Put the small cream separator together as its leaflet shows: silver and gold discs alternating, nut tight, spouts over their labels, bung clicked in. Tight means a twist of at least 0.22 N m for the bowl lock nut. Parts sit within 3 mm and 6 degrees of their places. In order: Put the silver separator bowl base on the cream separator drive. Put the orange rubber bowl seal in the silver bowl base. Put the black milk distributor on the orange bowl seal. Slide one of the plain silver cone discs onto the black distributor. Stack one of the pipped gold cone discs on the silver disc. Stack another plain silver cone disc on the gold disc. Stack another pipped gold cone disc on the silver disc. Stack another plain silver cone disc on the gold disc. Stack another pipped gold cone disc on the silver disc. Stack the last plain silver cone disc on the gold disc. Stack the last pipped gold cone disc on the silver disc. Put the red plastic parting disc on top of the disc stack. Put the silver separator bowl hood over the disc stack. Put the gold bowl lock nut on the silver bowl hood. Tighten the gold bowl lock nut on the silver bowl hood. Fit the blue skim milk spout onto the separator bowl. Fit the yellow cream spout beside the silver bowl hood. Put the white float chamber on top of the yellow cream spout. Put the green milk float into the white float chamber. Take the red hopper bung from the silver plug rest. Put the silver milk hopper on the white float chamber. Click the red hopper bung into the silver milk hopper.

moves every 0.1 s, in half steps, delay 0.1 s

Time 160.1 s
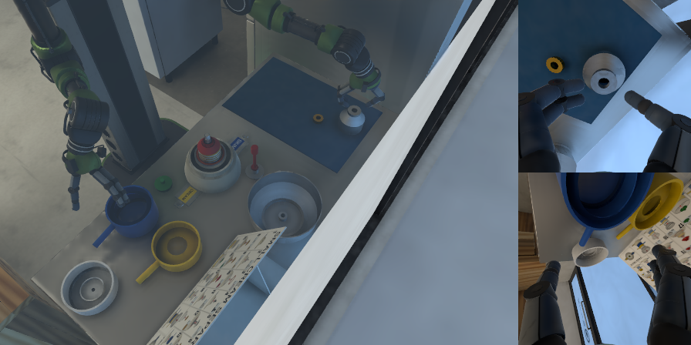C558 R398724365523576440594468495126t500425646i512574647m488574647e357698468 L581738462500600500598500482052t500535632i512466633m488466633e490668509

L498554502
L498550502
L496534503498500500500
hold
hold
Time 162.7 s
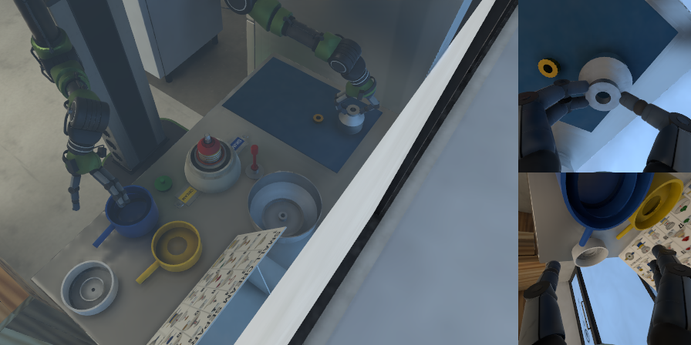C558 R398724365523576440595468495126t500425646i512574647m488574647e357698468 L578744461500600499598500482036t500526628i512473630m488473631e486672509

L385436458
L381436457
L381438455500502500500
L381440455
L379440454500504502500
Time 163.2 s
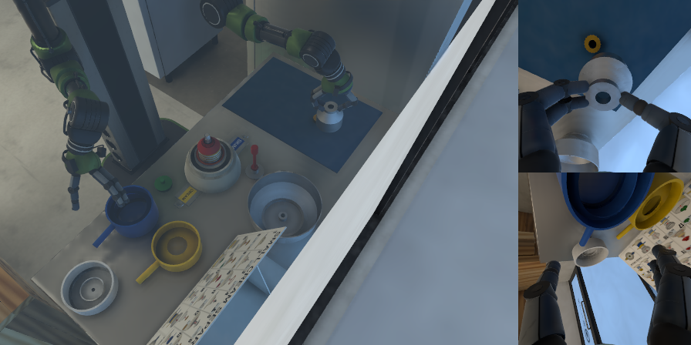C558 R398724365523576440594468495126t500425646i512574647m488574647e357698468 L554731452501600499598499481036t500526628i512473630m488473631e468684511

L379442454
L379442454
L377444454502502502500
L377444454
L377446454
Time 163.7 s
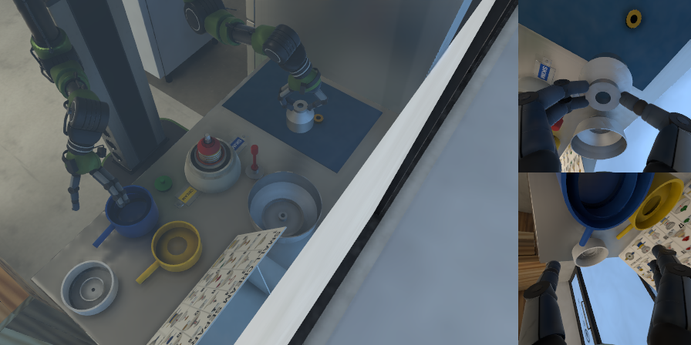C558 R398724365523576440595468495126t500425646i512574647m488574647e357698468 L528719442500600500598500479036t500526628i512473630m488473631e457688510

L379448454500502500500
L377450454
L376450452500504502500
L374450452
L374454452
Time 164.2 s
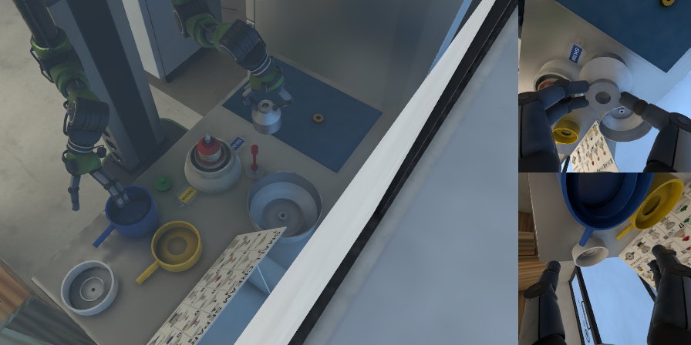C558 R398724365523576440594468495126t500425646i512574647m488574647e357698468 L502708432500600500597499477036t500526628i512473630m488473631e448689505

L375458454500502502500
L377464454500502500500
L385470458
L398480462500502500500
L420488473
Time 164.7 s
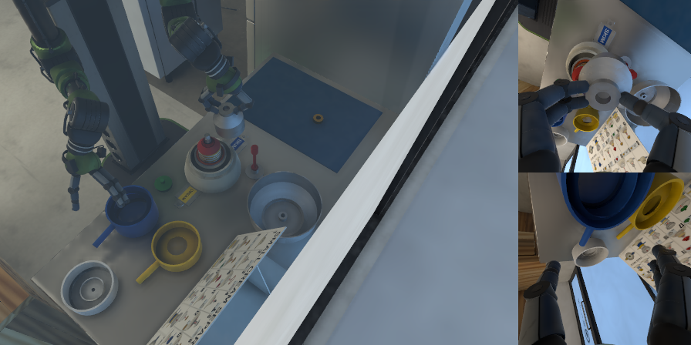C558 R398724365523576440594468495126t500425646i512574647m488574647e357698468 L476700421501600500597499476036t500526628i512473630m488473631e440687499

L442496479
L463500488
hold
hold
hold
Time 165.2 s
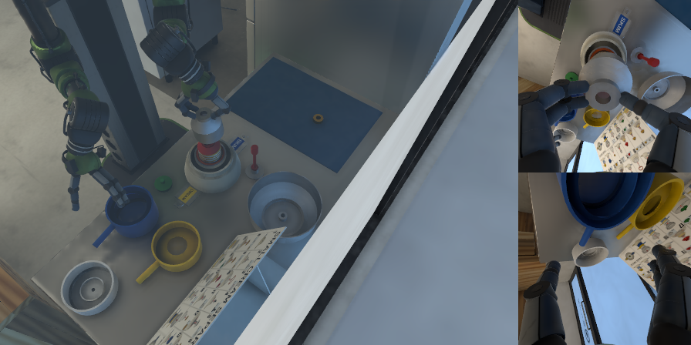C558 R398724365523576440594468495126t500425646i512574647m488574647e357698468 L466700417500600500597500475036t500526628i512473630m488473631e437686497

hold
hold
hold
L501498506t500493498i500507498m500507497
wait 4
L498506502499500508500
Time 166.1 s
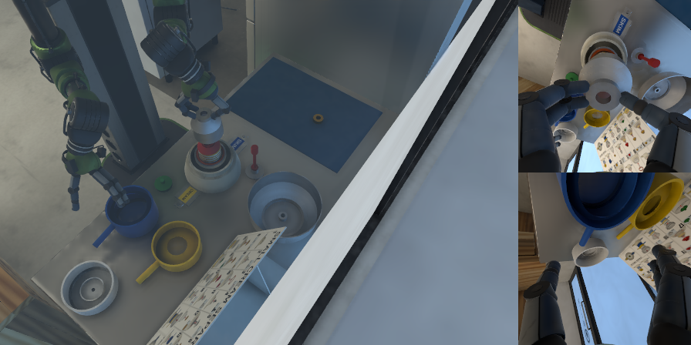C558 R398724365523576440594468495126t500425646i512574647m488574647e357698468 L466700418500600500597500475036t500526629i512473630m488474630e437686497

L500518502498500514500
L500538502498500514500
L500554502
L498568502499500504500
L498576502
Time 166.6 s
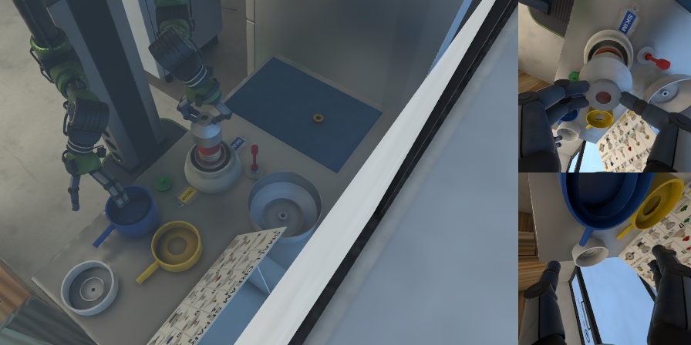C558 R398724365523576440594468495126t500425646i512574647m488574647e357698468 L466707417493600499597507475036t500526629i512473630m488474630e438687499

L498578502
L498574502
L501560504
L501542504
L501522504
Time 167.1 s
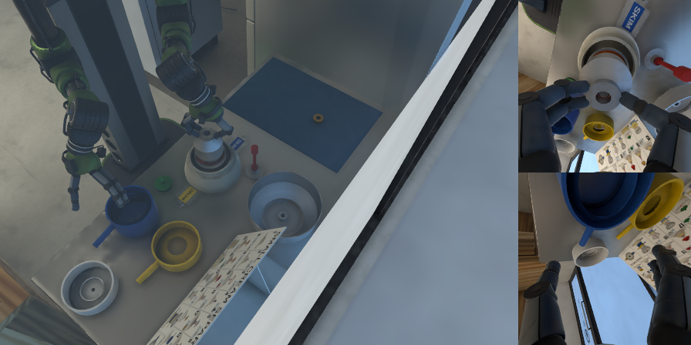C558 R398724365523576440594468495126t500425646i512574647m488574647e357698468 L465723417492600499597507475036t500526629i512473630m488474630e437690504

hold
hold
hold
L498498502500500498500
L498500502
L498502502
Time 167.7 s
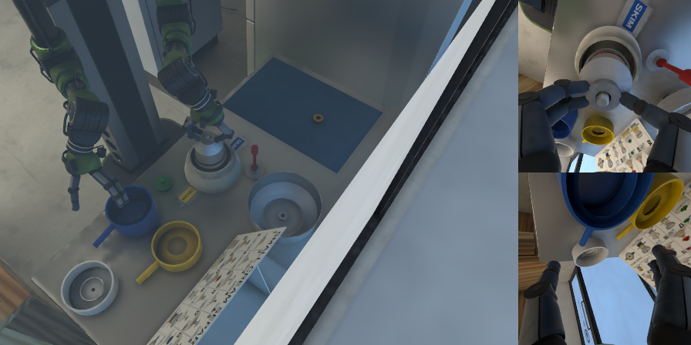C558 R398724365523576440594468495126t500425646i512574647m488574647e357698468 L465725417493600499597507475036t500526629i512473630m488474630e437690504

L498504502502500498500t500495499i500505499m500505498
L498504502t500498499i500502499m500502499
Lt500501500i500499500m500499500
Lt500502500i500498500m500498500
Lt500503500i500496500m500496500
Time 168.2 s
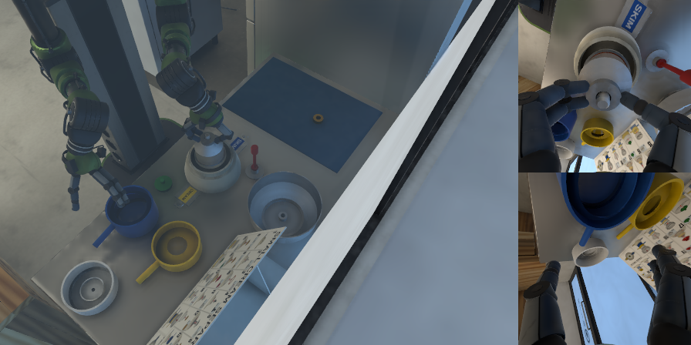C558 R398724365523576440594468495126t500425646i512574647m488574647e357698468 L465726417494600500597506475038t500528629i512472630m488473630e437690504

Lt500504500i500496501m500496500
hold
Lt500503500i500498500m500498500
hold
hold
hold
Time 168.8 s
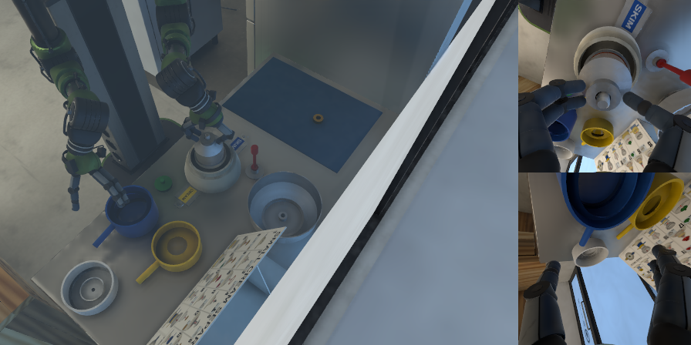C558 R398724365523576440594468495126t500425646i512574647m488574647e357698468 L465726417494600500597506475047t500533629i512468631m488468630e437690504

L501480504
L505460505t500497500i500503500m500503500
L523442514498492500500t500498500i500502500m500502500
L543440527500484500500i500503500m500502500
L572462545500472500500t500497499i500502499m500502499
L595492557502464498500t500500501i500501500m500500501
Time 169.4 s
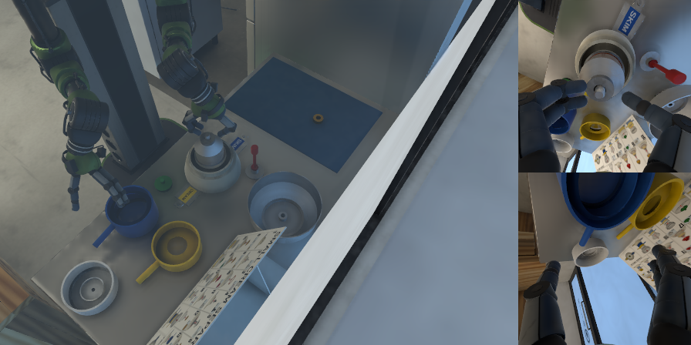C558 R398724365523576440594468495126t500425646i512574647m488574647e357698468 L470717420494600499598506481044t500531629i512470631m488470630e439689504

L608524565502460498500m500501500
L611542567502458498500t500501501
L608552565500458498500
L606556565499458496500
L604558564501460496500
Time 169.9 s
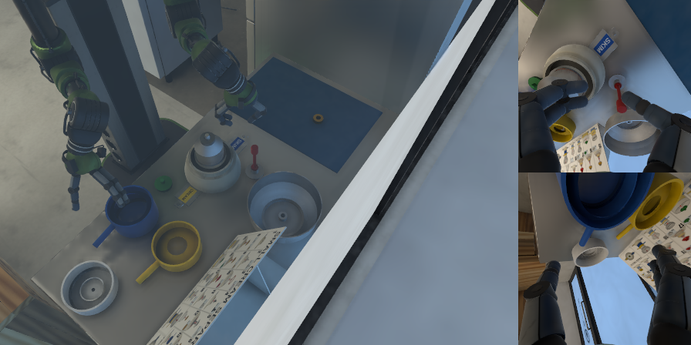C558 R398724365523576440594468495126t500425646i512574647m488574647e357698468 L493724433495600498599505511043t500531630i512471631m488471630e446691509

L604560564502460498500
L604560564502460498500
L606560563502460498500
L606558563501460496500
L608554563501460496500
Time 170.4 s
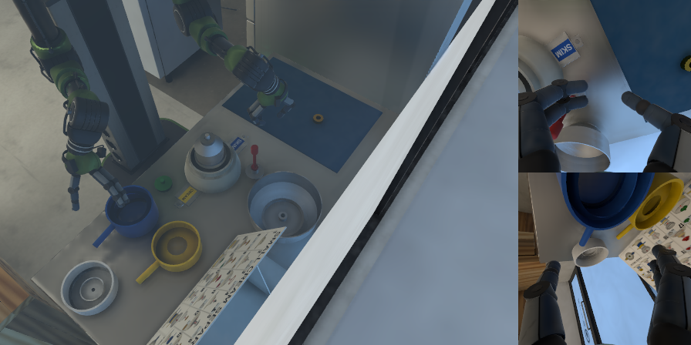C558 R398724365523576440594468495126t500425646i512574647m488574647e357698468 L515737446497600498592504540043t500531630i512471631m488471630e453690511

L606552563502460498500
L608550563502460498500
L606546563502460498500
L604542562501460496500
L593532555502464498500
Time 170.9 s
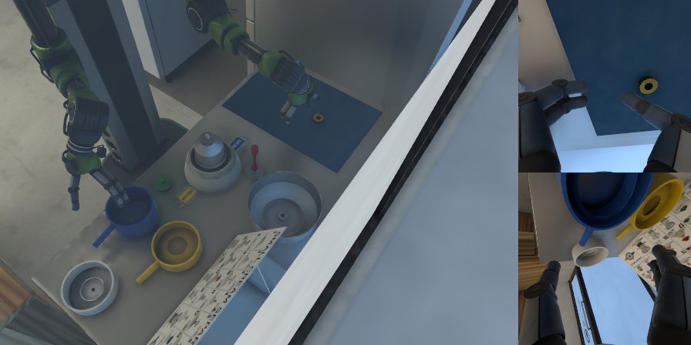C558 R398724365523576440594468495126t500425646i512574647m488574647e357698468 L539748459498600499576502565043t500531630i512471631m488471630e467684509

L579526548502470498500
L559516535502478498500
L539510526502484498500
L521502515
hold
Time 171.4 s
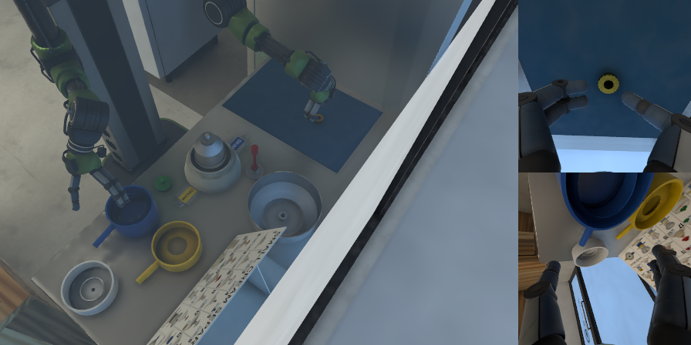C558 R398724365523576440594468495126t500425646i512574647m488574647e357698468 L553754468500600500562500579043t500531630i512471631m488471630e477677507

hold
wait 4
L498500500
L498500498
hold
hold
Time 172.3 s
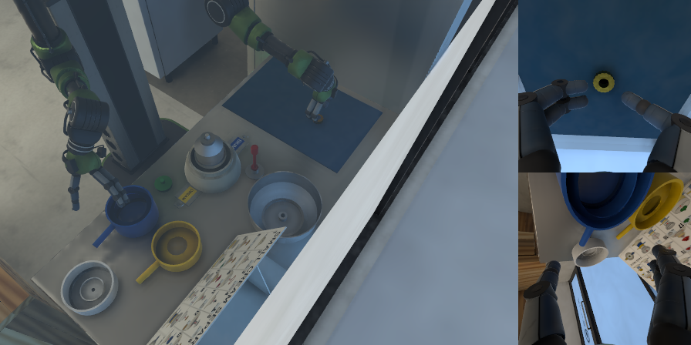C558 R398724365523576440594468495126t500425646i512574647m488574647e357698468 L554754468500600500561500579043t500531630i512471631m488471630e477677506

hold
L498518502
L498538502
L498552502
L500550500
